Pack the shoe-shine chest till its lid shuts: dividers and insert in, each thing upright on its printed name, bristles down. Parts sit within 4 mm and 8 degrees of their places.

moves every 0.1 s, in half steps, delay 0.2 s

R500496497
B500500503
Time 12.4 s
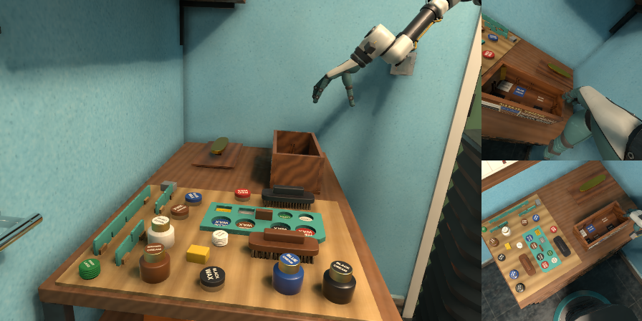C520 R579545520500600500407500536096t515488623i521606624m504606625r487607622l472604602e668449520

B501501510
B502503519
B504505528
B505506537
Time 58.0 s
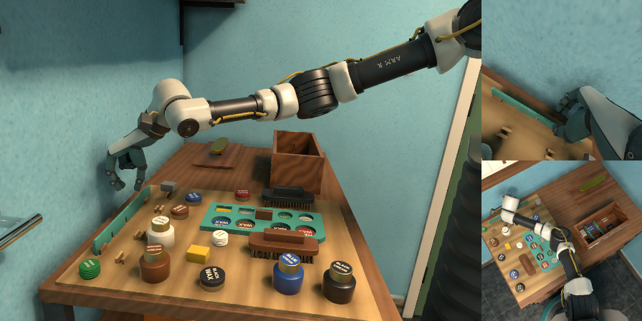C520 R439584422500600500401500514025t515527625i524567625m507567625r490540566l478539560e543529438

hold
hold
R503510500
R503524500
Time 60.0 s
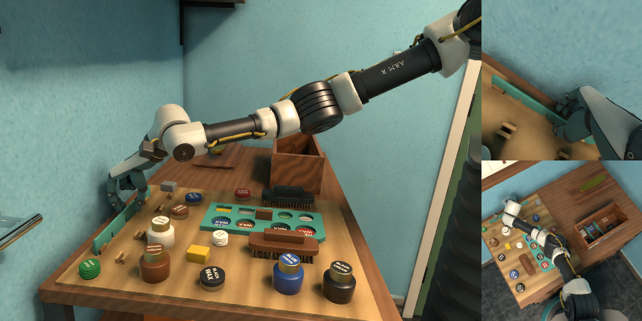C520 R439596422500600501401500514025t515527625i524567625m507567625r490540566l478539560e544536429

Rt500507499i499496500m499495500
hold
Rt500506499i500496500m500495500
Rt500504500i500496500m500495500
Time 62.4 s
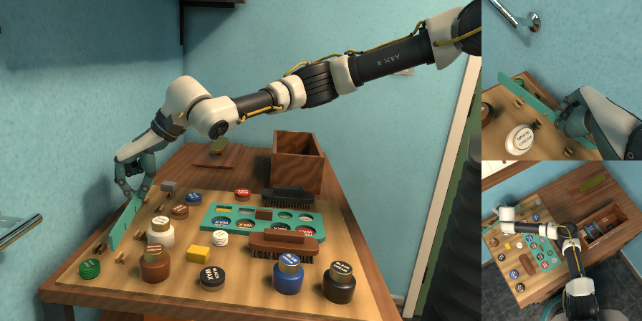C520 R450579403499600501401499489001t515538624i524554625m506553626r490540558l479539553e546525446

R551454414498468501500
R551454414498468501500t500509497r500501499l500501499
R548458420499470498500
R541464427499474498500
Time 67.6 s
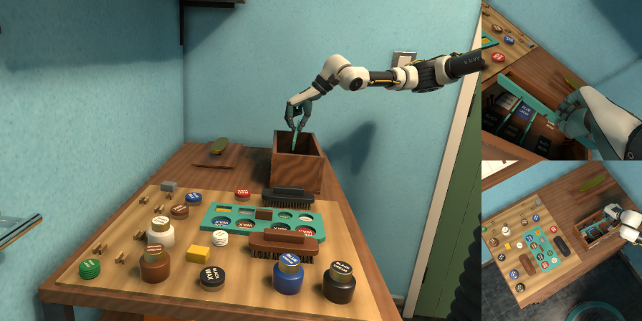C520 R550567515498600501401498516001t514537624i524554625m506553625r490543556l478542551e655521525

hold
hold
R502498499500494503500
R502498499498488504500
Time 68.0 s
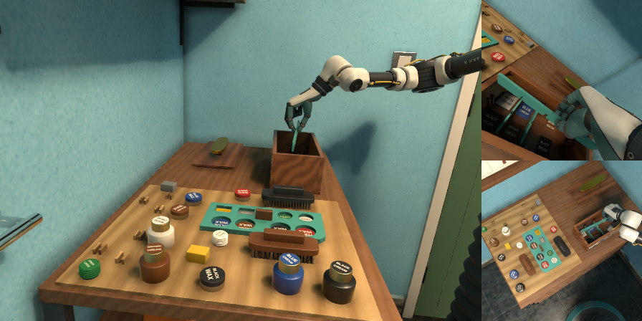C520 R549567515498600501401498516001t514537624i524554625m506553625r490543556l478542551e655521525

R503498497497484505500
R503502497495486504500
R503516497
R500530497t500508497m500493496
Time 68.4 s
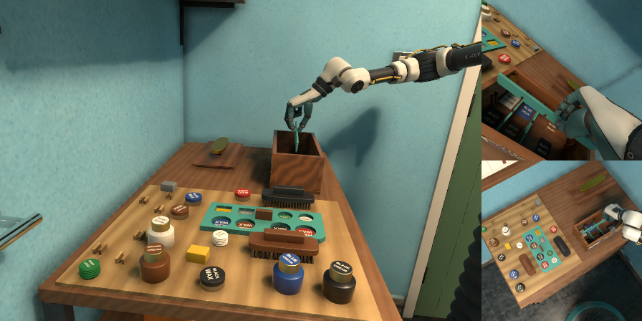C520 R550568515495600499400495507001t514537624i524554625m506553625r490543556l478542551e656513528

R500544497
R500550497501498502500
R502542496
R503530497
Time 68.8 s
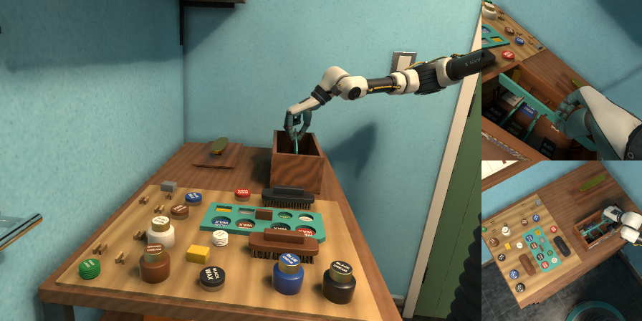C520 R549576515495600497400495505001t515537624i524554625m507552625r490543556l478542551e657522525

R503524497
R502520499
R500510497
hold
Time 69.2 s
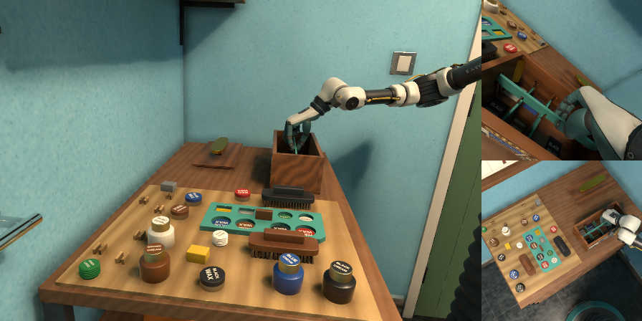C520 R550583514494600498400495504001t515537624i524554625m507552625r490543556l478542551e657532521

hold
R502496499
hold
hold
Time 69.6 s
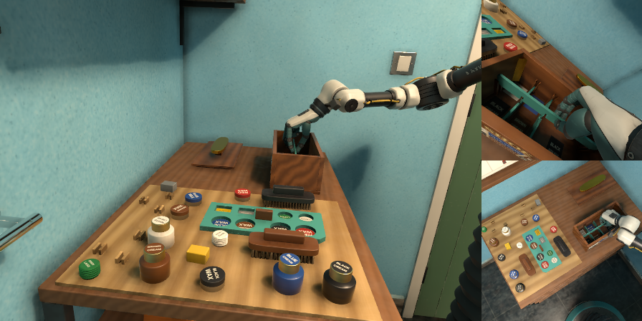C520 R549585514494600498400494504001t515537624i524554625m507552625r490543556l478542551e657534520

R503496500
hold
hold
hold
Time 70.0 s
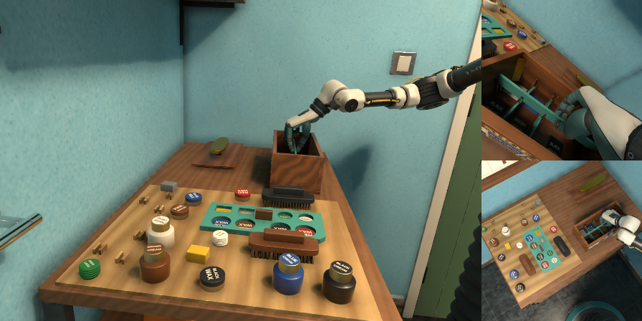C520 R550585515494600498400495504001t515537624i524554625m507552625r490543556l478542551e657533520

R500510497
R500526497500502500500
R500538497
R500540497
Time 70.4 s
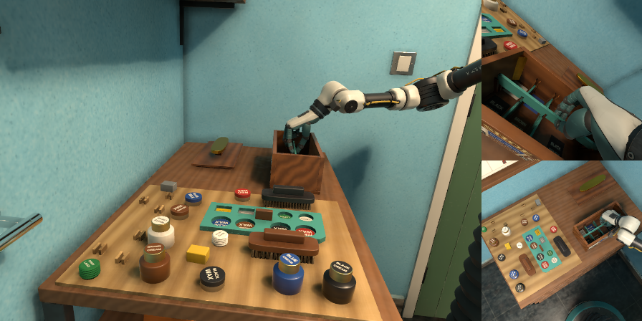C520 R550587515494600498400495505001t515537624i524554625m507552625r490543556l478542551e657534519

R502534496
R503522497
R502510499
hold
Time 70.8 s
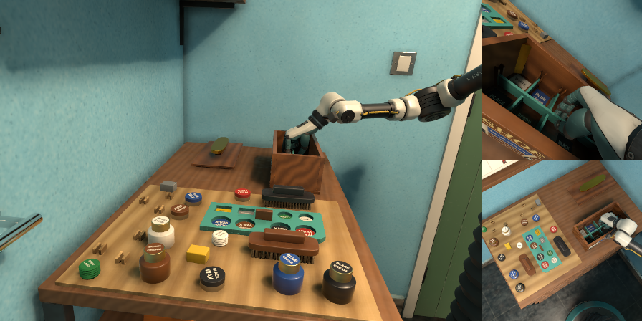C520 R550595514495600498400495505001t515537624i524554625m507552625r490543556l478542551e657542514

hold
Rt500507499i500499500m499495498
Rt500502500m500498500
Rt500499500i500501500m500501500
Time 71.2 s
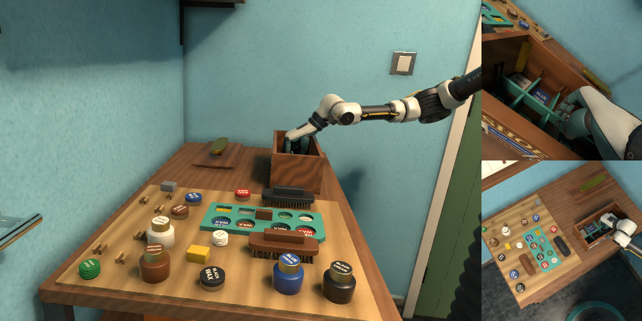C520 R550596515494600498400495505001t515537624i524554625m507552625r490543556l478542551e657543513

Rt500497499i500503499m500503499
Rt500495499i500505499m500505499
Rt500488500i500512501m500515500r500499504l501498503
Rt500492500i500510501m500513501l500499503
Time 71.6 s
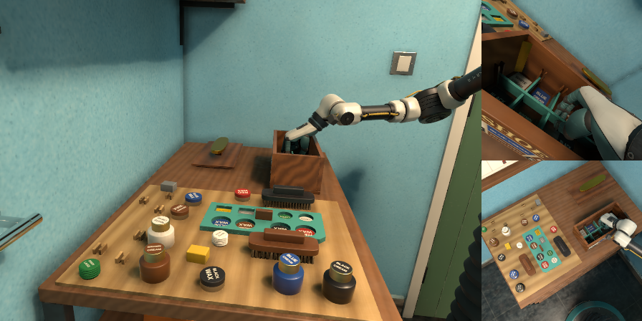C520 R550596515495600498400495505005t515535624i524556625m507554625r490543556l478542551e657543513

Rm499508500r500498506l500499504
Ri500502500m499502500r500499504
Ri500501500l501498504
R500492497r500500502
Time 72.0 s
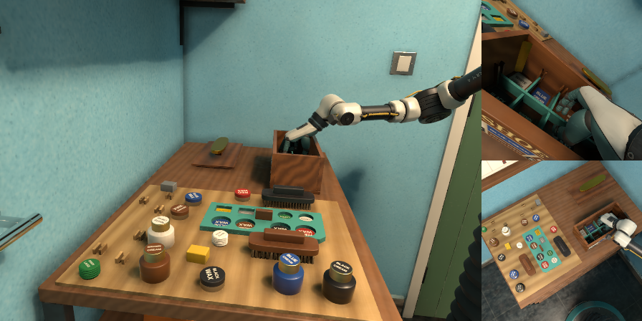C520 R550596515494600498400495505026t515526624i524566625m507567625r490541561l478541555e657543513

R500478497r500500502l501499503
R502458499r500500502
R502436499r500500502
R502422499
